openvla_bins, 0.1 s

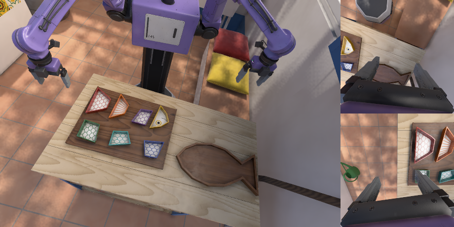R -488 -133 747, -19 50 85, 98 13 14, 94. L 363 -152 818, -19 50 85, 98 13 14, 94. Base. Camera 879, 19 -50 -85

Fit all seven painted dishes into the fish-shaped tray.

128 128 128 128 128 128 255 128 128 128 128 128 128 255 128 128 117
